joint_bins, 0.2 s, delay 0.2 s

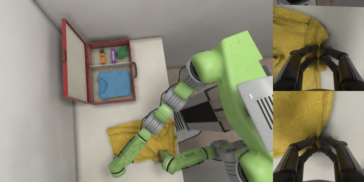R joints -29 43 10 33 149 100 99, 597 83 14, 5 2 -100, 19 98 3, 0, tips 18 -9 144, 18 7 143, -18 8 144, -18 -8 143. L joints -7 -41 42 104 131 133 34, 313 168 14, 0 0 -100, 25 97 0, 0, tips 19 9 144, 18 -7 143, -18 -8 143, -18 8 144. Torso joints 746. Base. Camera 403 -88 1257, -6 -18 -98, -93 36 -1

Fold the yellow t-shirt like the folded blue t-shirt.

130 115 140 140 125 137 122 0 128 128 128 128 128 128 128 127 127 128 128 128 122 123 138 130 118 141 125 0 128 128 128 128 128 128 128 128 128 128 127 128 128 128 128 128
